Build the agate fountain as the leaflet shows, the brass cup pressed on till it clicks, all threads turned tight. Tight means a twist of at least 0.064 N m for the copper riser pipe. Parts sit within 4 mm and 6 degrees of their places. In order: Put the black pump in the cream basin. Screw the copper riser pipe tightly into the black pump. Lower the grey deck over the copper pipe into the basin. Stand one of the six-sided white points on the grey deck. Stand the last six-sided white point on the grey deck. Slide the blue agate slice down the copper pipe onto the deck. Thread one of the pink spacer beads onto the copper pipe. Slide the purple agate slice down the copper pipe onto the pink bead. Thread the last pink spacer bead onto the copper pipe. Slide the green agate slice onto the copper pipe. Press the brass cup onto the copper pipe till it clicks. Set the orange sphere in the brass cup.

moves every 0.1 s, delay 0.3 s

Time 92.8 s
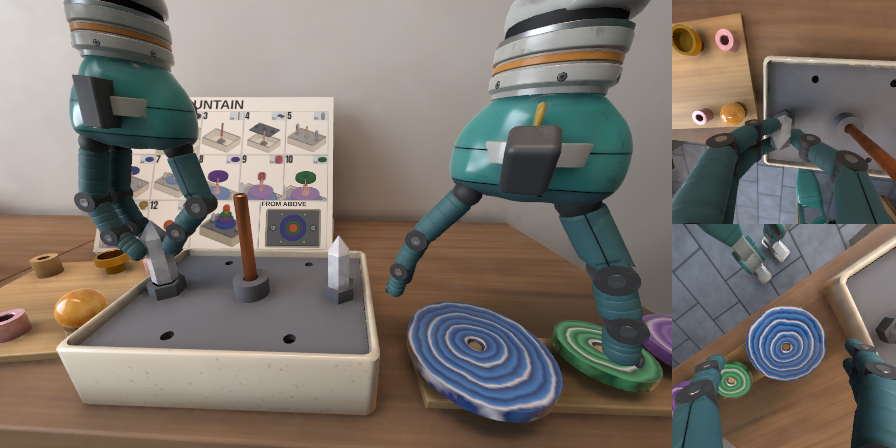C520 R530533294500600500416500554126t500425646i512574646m488574646e604466295 L457526307491600500600509496008t500513643i512488646m488487646e394472275 E491521

L499510500
L499512500
L500514500
L500515499
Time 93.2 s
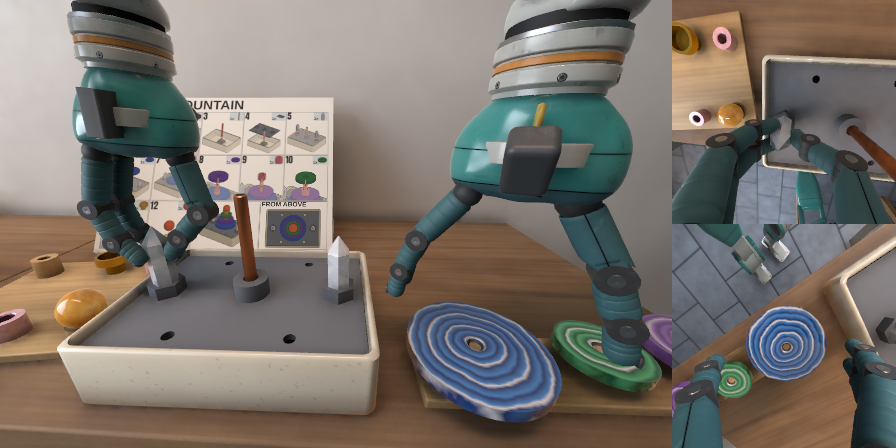C520 R530533294500600500416500554126t500425646i512574646m488574646e604466295 L457528307491600500600509496008t500512643i512488646m488487646e394473275 E491521

L499516499
R500501501t500501500i500499500m500499500 L499517499
R499507503t500505501i500496501m500496501 L499517499
R498514504t500501500i500499500m500499500 L498516500
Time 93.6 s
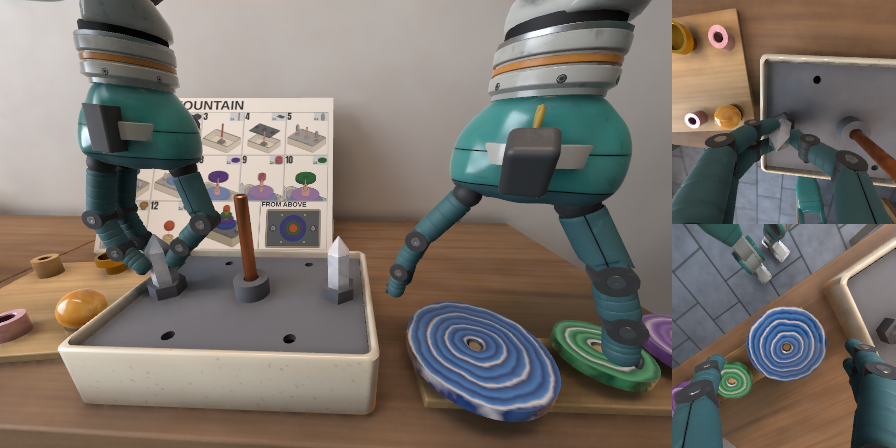C520 R530533294500600500416500554126t500425646i512574646m488574646e604466295 L457530307491600501600509496007t500511642i512487646m488487646e394474275 E491521

R499517504t500504501i500497501m500497501 L498512500
R499517504501500500500t500499499i500501500m500501500 L498508500
R499515502 L498504500
R500513501 L498501500
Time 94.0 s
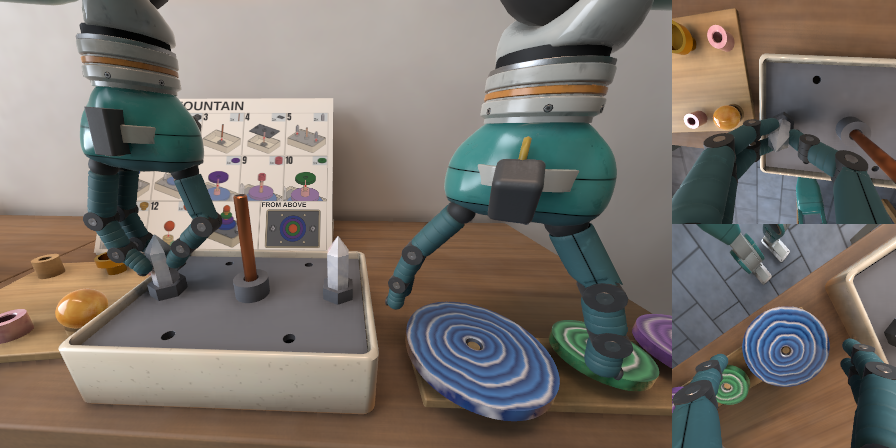C521 R532537292500600500417500555126t500428646i512572647m488572647e605468292 L460530306491600501599509495007t500511642i512487645m488486646e396474274 E491521

R500507500 L498500500
Rt500499500
hold
L500501499
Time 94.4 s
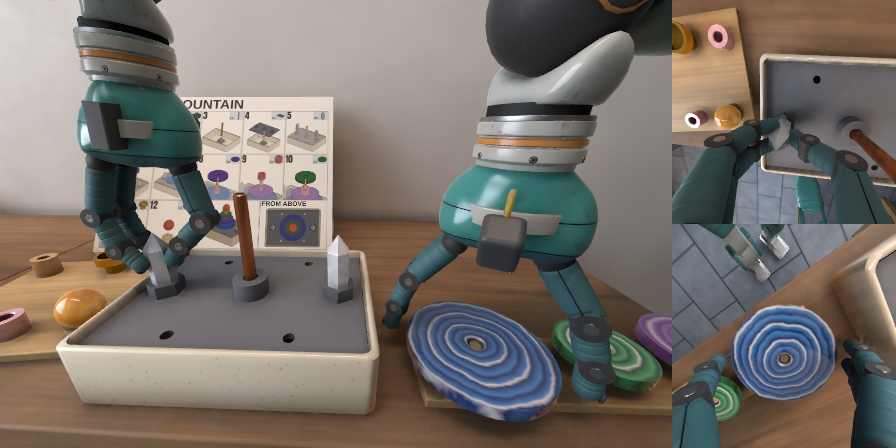C520 R530543295500600501416500554126t500427645i512573647m488573647e603472295 L457530307491600500600509496007t500511642i512487646m488486646e394474275 E491521

R500501500
Rt500504500i500496500m500496500 L500501500t500471482m500527486
Rt500512500i500489500m500488500 Lt500479489i500520491m500520491
Rt500512500i500489500 Lt500496498i500506497m500506497
Rt500506500i500500499m500500499 Lt500508503i500495501m500496501
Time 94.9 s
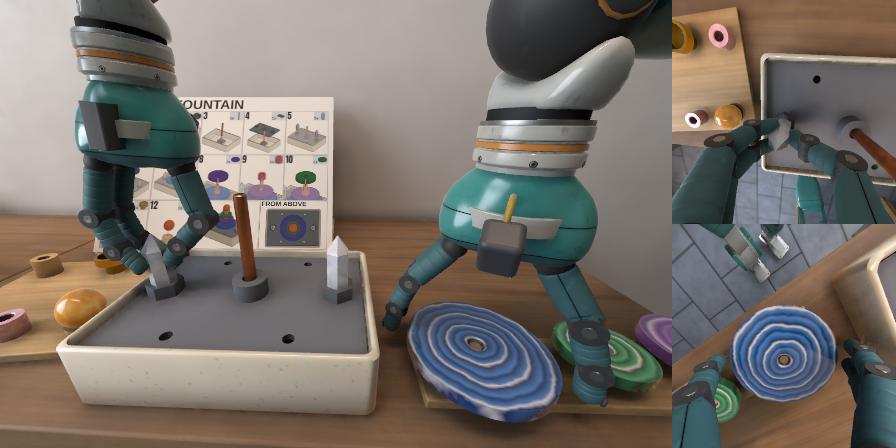C520 R529543295500600501416500554126t500426646i512573647m488573647e603473295 L457530307491600500600509496007t500511642i512487646m488486646e394474275 E491521

Rt500503502i500499501m500499501 Lt500510503i500494501m500494501
Rt500511503i500491503m500491503 Lt500510503i500493501m500494501
Rt500519503i500484503m500484503 Lt500505501m500495500
Rt500519502 Lt500501500m500498500
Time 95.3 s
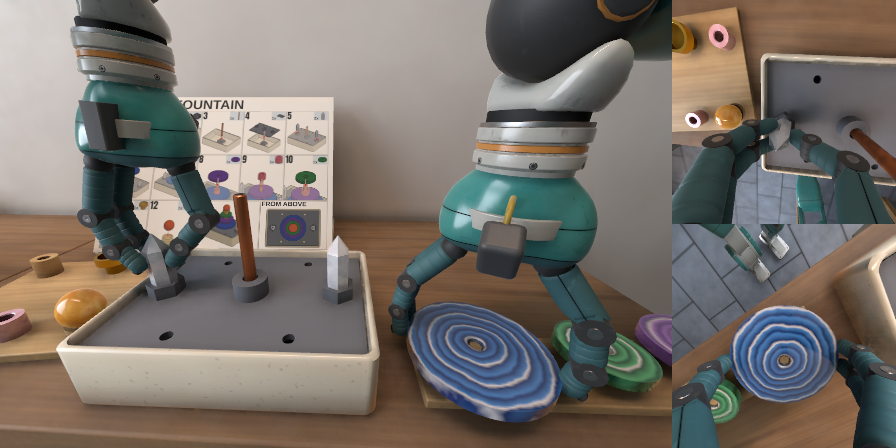C520 R530543295500600501416500554112t500436646i512565647m488565647e603473295 L457530307491600500600509496013t500515644i512485646m488484646e394474275 E491521

Rt500521501i500485501m500485501 Lt500499500i500501500m500500499
Lm500501500
hold
Rm500484502
hold
R500498500 L500499500t500504500i500496500m500496500
